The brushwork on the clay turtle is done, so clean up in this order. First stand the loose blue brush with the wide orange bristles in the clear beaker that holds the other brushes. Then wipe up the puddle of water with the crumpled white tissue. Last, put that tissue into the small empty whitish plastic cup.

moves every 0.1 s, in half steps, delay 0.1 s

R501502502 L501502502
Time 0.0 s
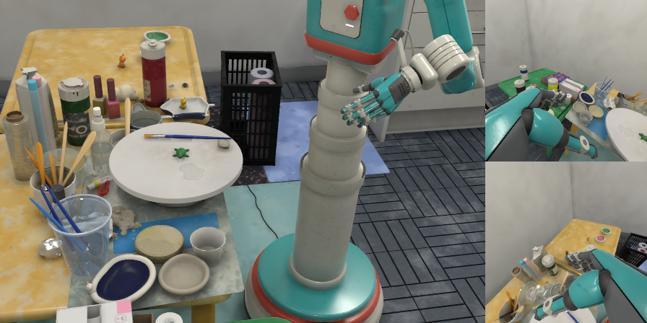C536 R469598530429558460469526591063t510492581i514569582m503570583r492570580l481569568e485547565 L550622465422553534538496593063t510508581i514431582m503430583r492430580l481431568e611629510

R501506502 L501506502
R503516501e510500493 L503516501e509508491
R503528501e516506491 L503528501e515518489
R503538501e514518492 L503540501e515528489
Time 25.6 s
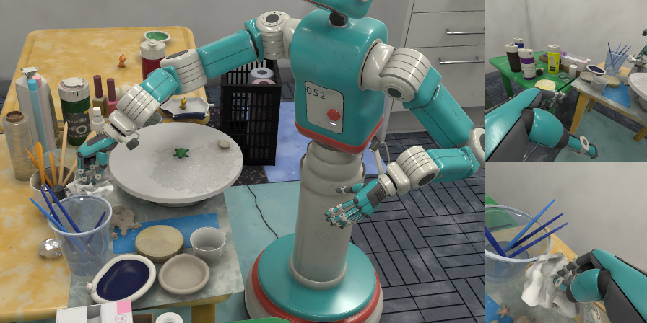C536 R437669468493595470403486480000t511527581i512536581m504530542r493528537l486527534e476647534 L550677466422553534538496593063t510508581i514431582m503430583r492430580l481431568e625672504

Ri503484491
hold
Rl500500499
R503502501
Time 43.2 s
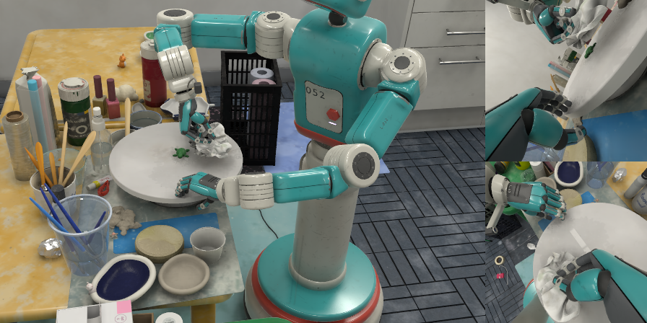C536 R491666503579560488441571462000t511526581i511535581m504530542r493528537l486527533e470637566 L484682472454586521570549448029t510489582i514450582m502449583r492448580l481448572e558663477

R511502554500540500500
R508506538500526500500
R505522522500512500500
R501538508
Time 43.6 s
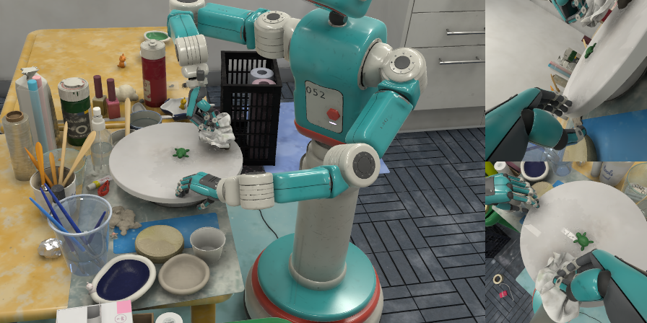C536 R492667513574560468433571477000t511527581i511535581m504530542r493528537l486527533e475635582 L484682472454586521570549448029t510489582i514449583m502450583r492448580l481448572e558663477

R501540502
R503534501 Li500502499
R502522499
R500510496 Lm500499500
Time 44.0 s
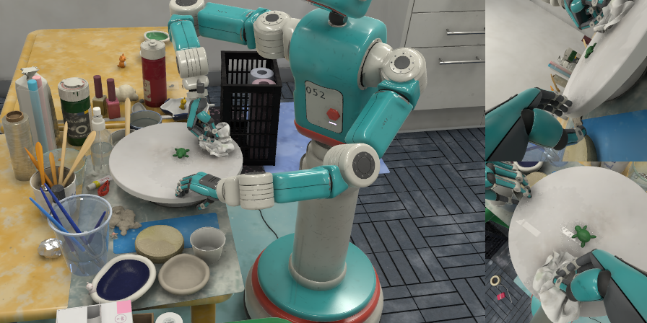C536 R492675514573559467433571478000t511527581i511535581m504530542r493528537l486527533e475636583 L484682472454586521570549448029t510489582i514449583m502450583r492448580l481448572e558663477

R495504489
R492502482
R492500482
R492500486
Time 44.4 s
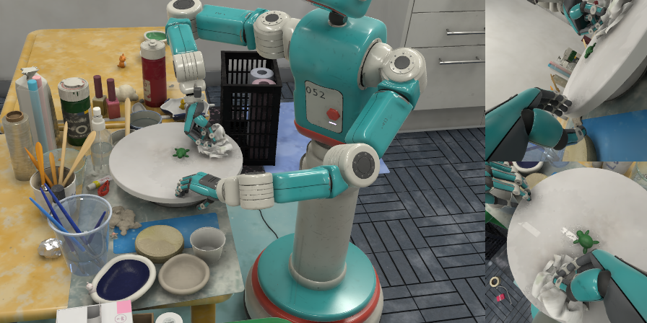C536 R491675511573559467433571478000t511527581i511535581m504530542r493528537l486527533e474636581 L484682472454586521570549448030t510489582i514449582m502449583r492448580l481448572e558663477

R496500491 Li500503500
R501496497
R503478501501498502500
R499460498500490500500
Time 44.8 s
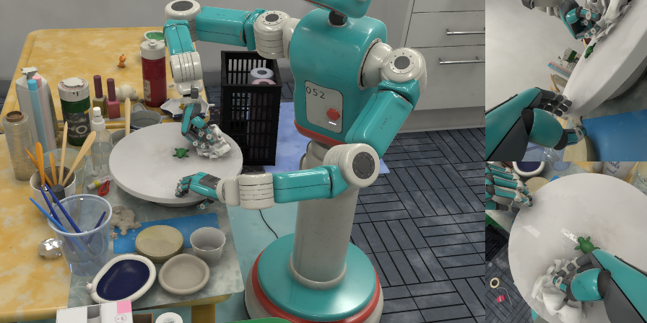C536 R490675509573559467433571478000t511527581i511535581m504530542r493528537l486527533e473637579 L484682472454587521570549448030t510489582i514449583m502449583r492448580l481448572e558663477

R491462489500466500500
R482472480500442500500e482494449
R473486475500426500500e481498428
R468494473500418500500
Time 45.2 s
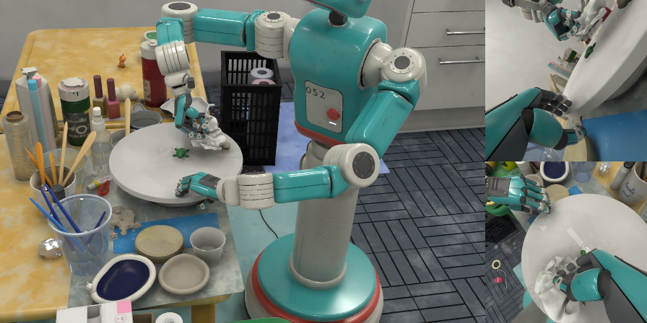C536 R487667507580560491442571459000t511527581i511535581m504530542r493528537l486527533e471636573 L484682472454587521570549448030t510489582i514449583m502449583r492448580l481448572e558663477

R472502475500418500500
R478508479498424501500
R487516486498438501500
R495522494500456500500
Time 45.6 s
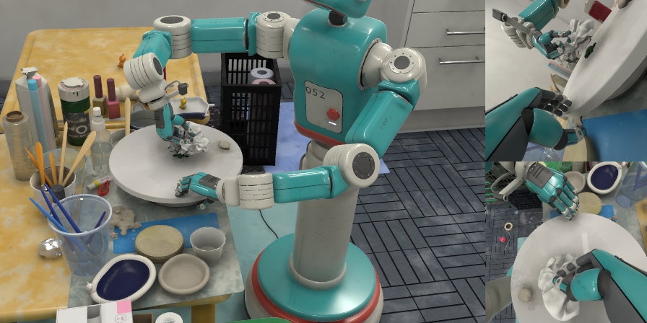C536 R480667503572560536475571434000t511527581i511535581m504530542r493528537l486527533e469637557 L484682472454586521570549448030t510489582i514449583m502449583r492448580l481448572e558663477

R499526498500476500500 Li499504500
R502530499
R503528501
R503522501 Li500504500
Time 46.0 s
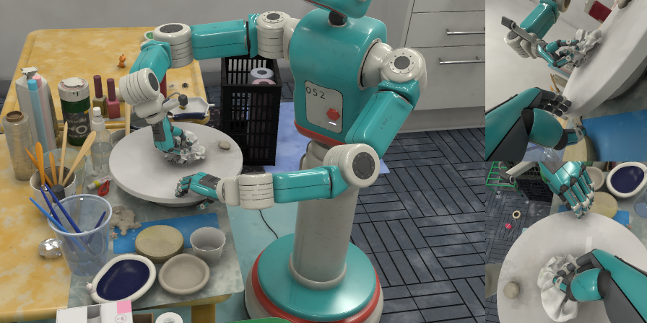C536 R479672502565559547485571431000t511527581i511535581m504530542r493528537l486527533e470639551 L484682472454587521570549448030t510489582i513449583m502449583r492448580l481448572e558663477

R503514503
R503502501
R503480501
R505462498499504503500 Li501505499
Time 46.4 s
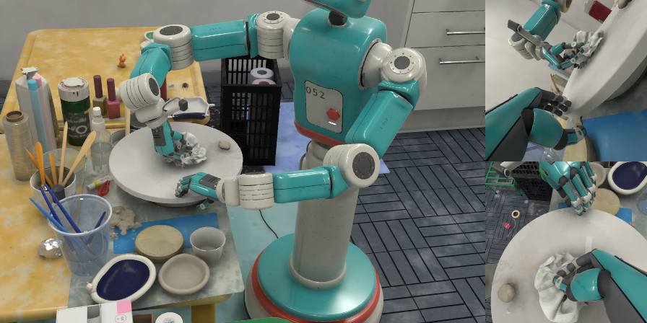C536 R479674502565559547485571431000t511527581i511535581m504530542r493528537l486527533e470640551 L484682472454586521570549448030t510489582i513449583m502449583r492448580l481448572e558663477

R512460484501516502500
R519466465500530500500
R522480451500538500500
R518494448500538500500
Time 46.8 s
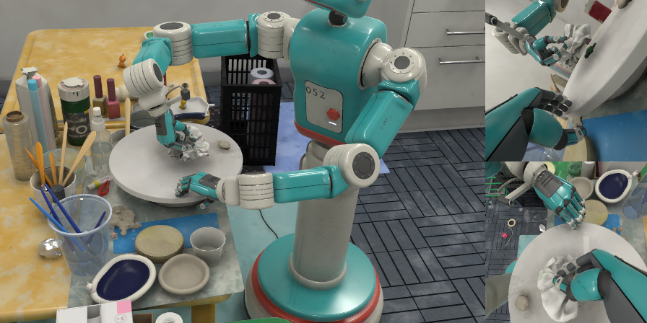C536 R481667498570560539477571433000t511527581i511535581m504530542r493528537l486527533e470638550 L484682472454586521570549448030t510489582i514449583m502449583r492448580l481448572e558663477

R511502466500524500500
Re502492490
R503502501
hold
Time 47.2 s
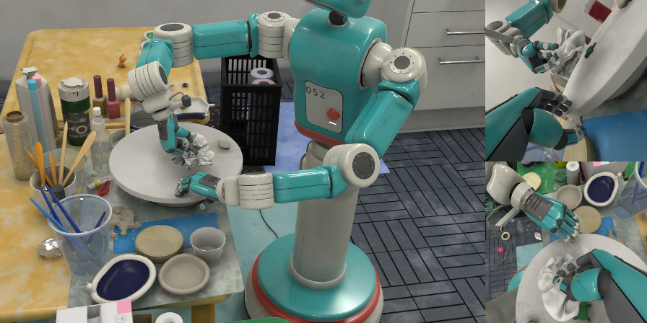C536 R484666490576560526465571439000t511527581i511535581m504530542r493528537l486527533e470637546 L484682472454586521570549448030t510489582i514449583m502449583r492448580l481448572e558663477

hold
hold
hold
hold
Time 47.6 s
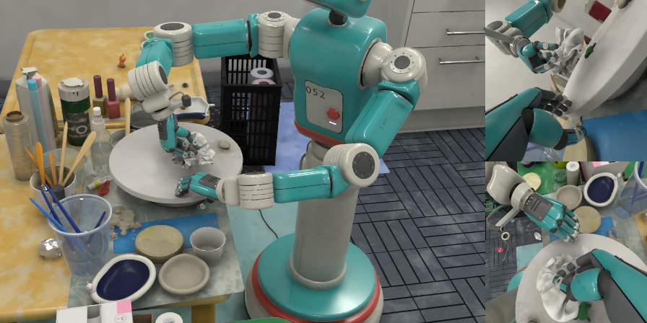C536 R484666490576560526465571439000t511527581i511535581m504530542r493528537l486527533e470637546 L484682472454586521570549448030t510489582i514449583m502449583r492448580l481448572e558663477

hold
hold
hold
hold
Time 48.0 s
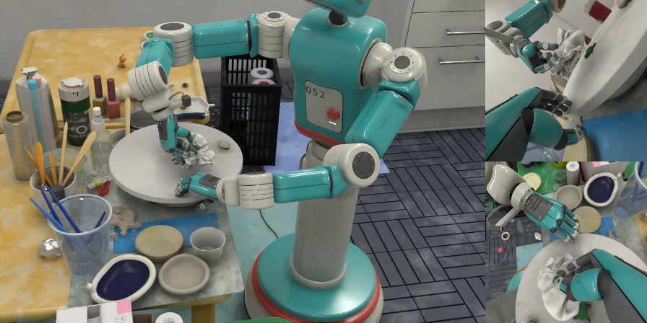C536 R484666490576560526465571439000t511527581i511535581m504530542r493528537l486527533e470637546 L484682472454586521570549448030t510489582i514449583m502449583r492448580l481448572e558663477

Li499504500
hold
hold
hold
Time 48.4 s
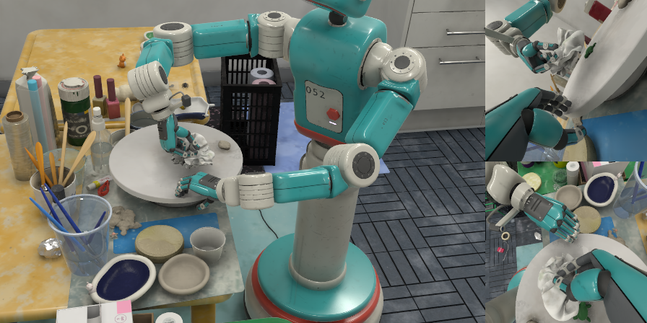C536 R484666490576560526465571439000t511527581i511535581m504530542r493528537l486527533e470637546 L484682472454586521570549448030t510489582i513449583m502449583r492448580l481448572e558663477

hold
hold
Li501505499
hold
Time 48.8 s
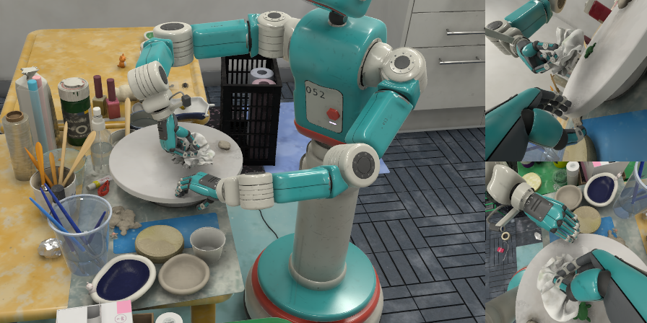C536 R484666490576560526465571439000t511527581i511535581m504530542r493528537l486527533e470637546 L484682472454586521570549448030t510489582i513449583m502449583r492448580l481448572e558663477

hold
hold
hold
hold
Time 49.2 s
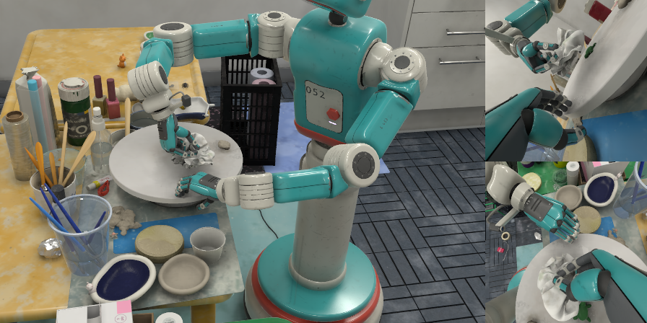C536 R484666490576560526465571439000t511527581i511535581m504530542r493528537l486527533e470637546 L484682472454586521570549448030t510489582i514449583m502449583r492448580l481448572e558663477

hold
hold
hold
hold
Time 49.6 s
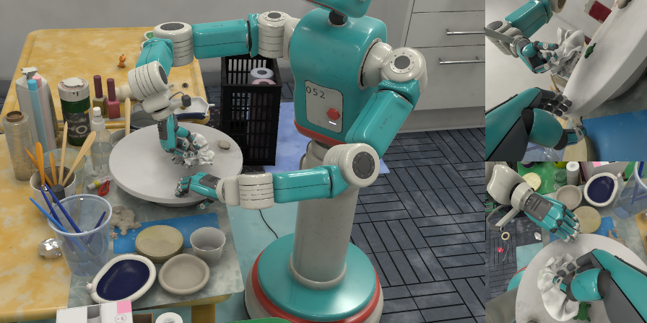C536 R484666490576560526465571439000t511527581i511535581m504530542r493528537l486527533e470637546 L484682472454586521570549448030t510489582i514449583m502449583r492448580l481448572e558663477

Li499505500
hold
hold
Li500505500
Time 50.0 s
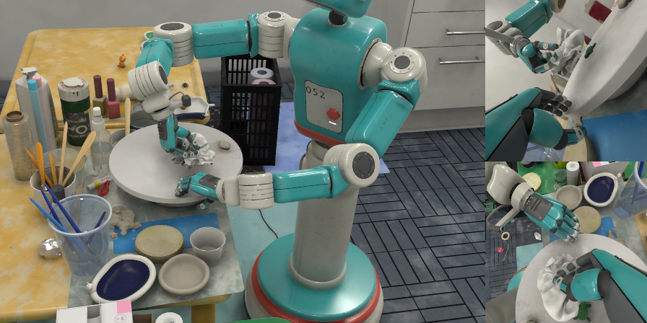C536 R484666490576560526465571439000t511527581i511535581m504530542r493528537l486527533e470637546 L484682472454586521570549448030t510489582i513449583m502449583r492448580l481448572e558663477

hold
hold
hold
hold
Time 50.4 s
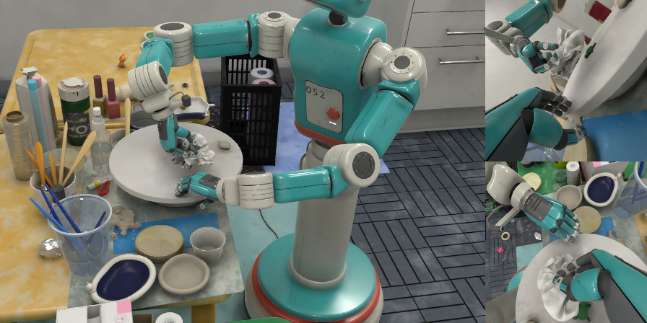C536 R484666490576560526465571439000t511527581i511535581m504530542r493528537l486527533e470637546 L484682472454586521570549448030t510489582i513449583m502449583r492448580l481448572e558663477

Li501505499
hold
hold
hold
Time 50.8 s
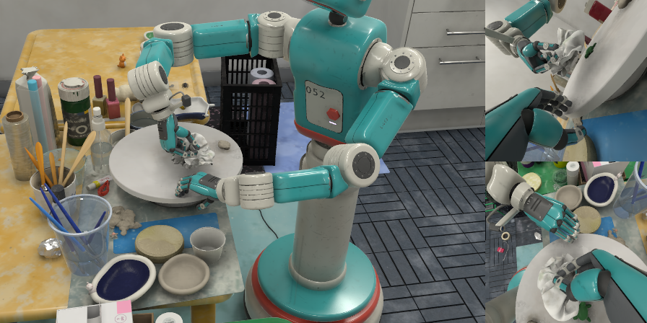C536 R484666490576560526465571439000t511527581i511535581m504530542r493528537l486527533e470637546 L484682472454586521570549448030t510489582i514450583m502449583r492448580l481448572e558663477

hold
hold
hold
hold
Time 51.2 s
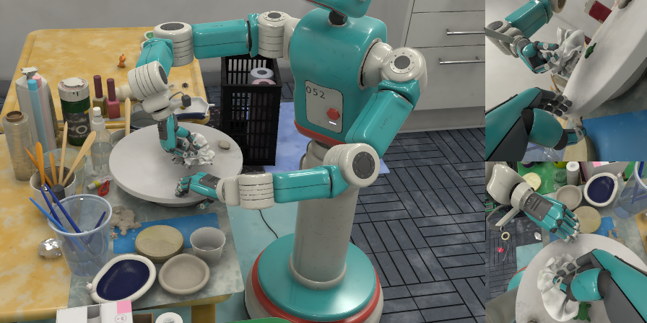C536 R484666490576560526465571439000t511527581i511535581m504530542r493528537l486527533e470637546 L484682472454586521570549448030t510489582i514450583m502449583r492448580l481448572e558663477

hold
Li499504499
hold
hold
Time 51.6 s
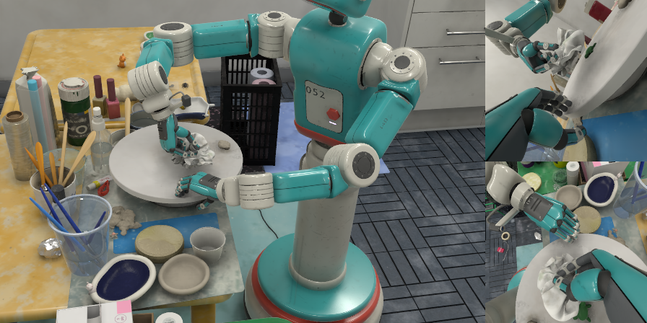C536 R484666490576560526465571439000t511527581i511535581m504530542r493528537l486527533e470637546 L484682472454586521570549448030t510489582i514449583m502449583r492448580l481448572e558663477

hold
hold
hold
R496502511500512500500 L507484501500498500500t500505500i500499500m500495500r500495500l500495500
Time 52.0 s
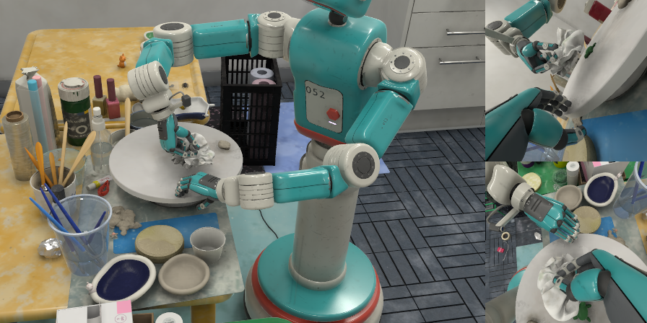C536 R484666490576560526465571439000t511527581i511535581m504530542r493528537l486527533e470637546 L484682472454586521570549448030t510489582i513449582m502449583r492448580l481448572e558663477

R488504523500524500500 L516462497500496500500t500516500i500486501m500484500r500484500l500485497
R481506535500538500500 L539448489500486500500t500518499i500481500m500483500r500482500l500485496
R475506542500548500500 L565444480500474500500i500485499
R471506543500552500500 L582446477500468500500
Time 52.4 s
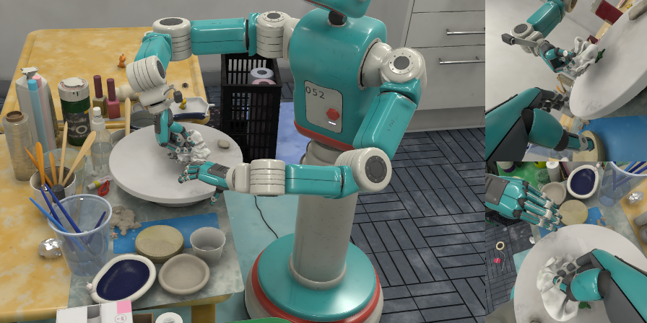C536 R481667494579560513455571445000t511527581i511535581m504530542r493528537l486527533e469637554 L487675471454587519572549452056t510502582i513437584m502435583r492434581l481435569e563664474

R473508543500550500500 L588450476500466500500
R480508533501538502500 L594458476500464500500
R487508521501524502500 L597468477500460500500
R494520511500512500500 L599478478500458500500
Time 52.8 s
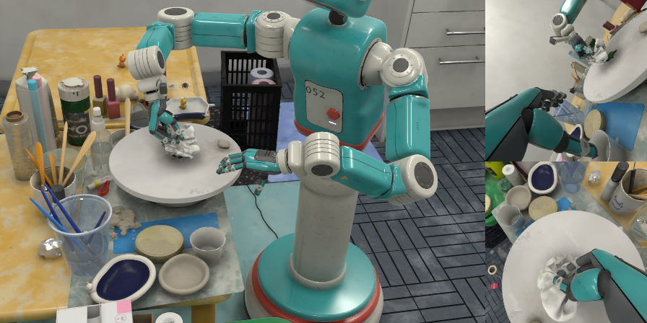C536 R475668502579560485439571464000t511527581i511535581m504530542r493528537l486527533e470637567 L506664465451587506582549472063t510508581i514431582m502431583r492430580l482433568e583665469

R500532504 L601484477501458502500
R501534502 L598486478501460502500
R503528501 L589488482500462500500
R503516501 L569492487499470498500
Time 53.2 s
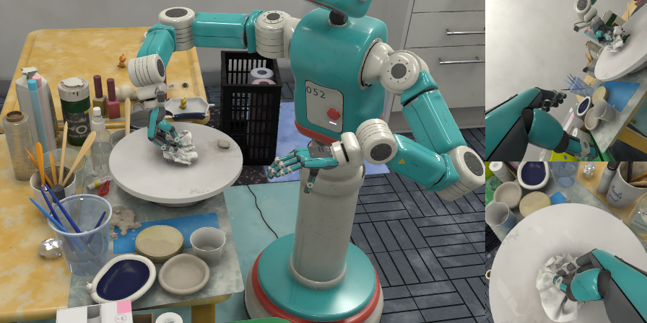C536 R474674503578559480438571467000t511527581i511535581m504530542r493528537l486527533e470638569 L529659458451586489587550502063t510508581i514431582m502431583r492430580l482433568e606663472

R503504501498502501500 L546496490500480500500
R501486502500504500500 L524500496
R502470504500510500500
R500466509500526500500
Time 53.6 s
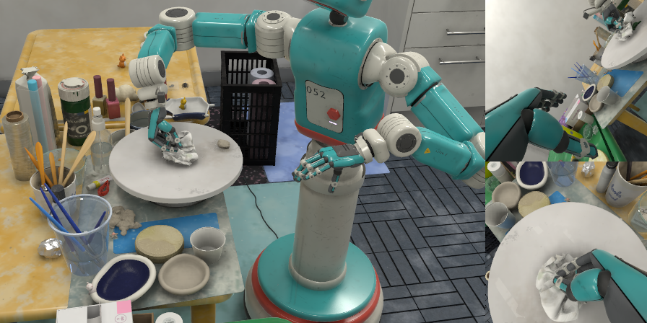C536 R474674503578560479437571468000t511527581i511535581m504530542r493528537l486527533e471638569 L538658456453586483586549512063t510508581i514431582m502431583r492430580l482433568e617658476

R497474519500544500500 L503502501
R496484526500554500500
R495492528500558500500
R497500528500558500500
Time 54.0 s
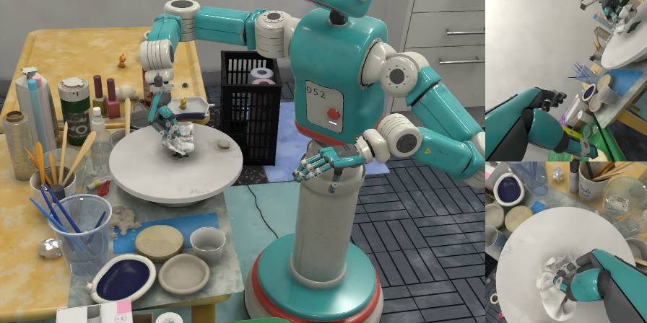C536 R473667507566560454430571491000t511527581i511536581m504530542r493528537l486527533e472636576 L538658456453586483586549512063t510508581i514431582m502431583r492430580l482433568e617658476

R497506523500554500500
R499512518500546500500
R501516513500536500500
R501522506500520500500
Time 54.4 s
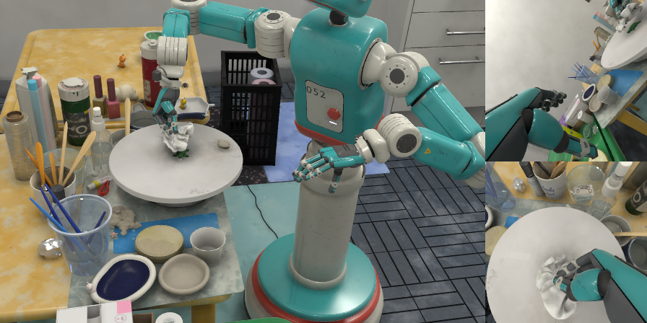C536 R471669511545559433432571517000t511527581i511535581m504530542r493528537l486527533e476634583 L538658456453586483586549512063t510508581i514431582m502431583r492430580l482433568e617658476

R501526502
R501528502
R503524501
R503516501
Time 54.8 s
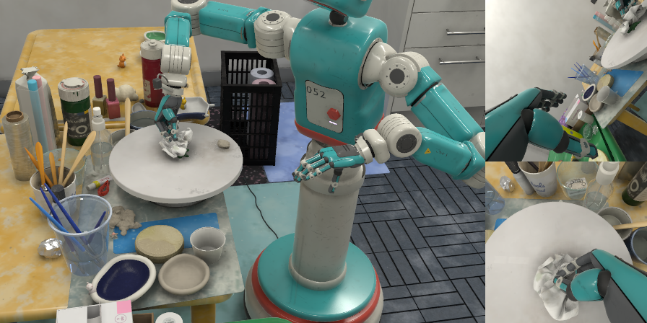C536 R471674511541559431433571521000t511527581i511535581m504530542r493528537l486527533e476635584 L538658456453586483586549512063t510508581i514431582m502431583r492430580l482433568e617658476

R501504502
R501486502500496500500
R502468499500490500500
R504464489500474500500
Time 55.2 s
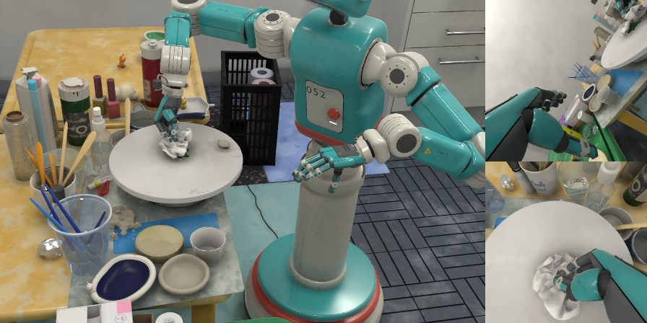C536 R471673511543559432432571519000t511527581i511535581m504530542r493528537l486527533e476635584 L538658456453586483586549512063t510508581i514431582m502431583r492430580l482433568e617658476

R505468478500458500500
R513478459500446500500
R519488445500442500500e472504427
R524494435498440501500e475502415
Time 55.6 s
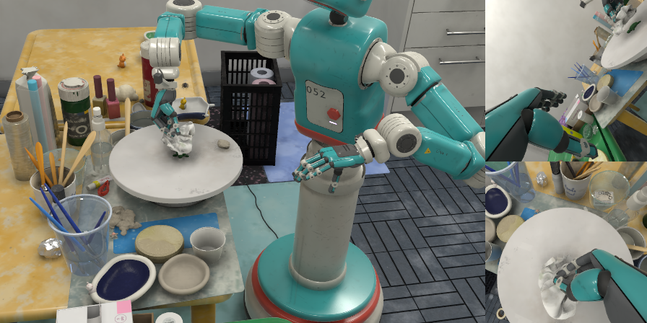C536 R473667506560560446430571501000t511527581i511535581m504530542r493528537l486527533e473635578 L538658456453586483586549512063t510508581i514431582m502431583r492430580l482433568e617658476

R526498430498440501500
R526502431500440500500
R525504434500440500500
R523506444498442501500
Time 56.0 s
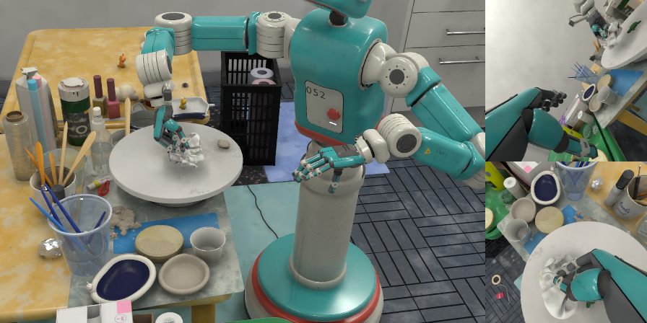C536 R478666492577559477436571470000t511527581i511535581m504530542r493528537l486527533e469636559 L538658456453586483586549512063t510508581i514431582m502431583r492430580l482433568e617658476

R521510453498444501500
R515514465498450501500
R511518475500458500500
R506524489500474500500
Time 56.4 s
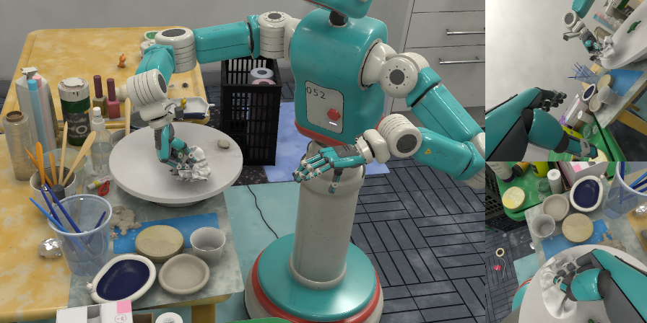C536 R482668482580560510454571446000t511527581i511535581m504530542r493528537l486527533e472638542 L538658456453586483586549512063t510508581i514431582m502431583r492430580l482433568e617658476

R504530498498488501500
R502530504
R502526504
R499516503
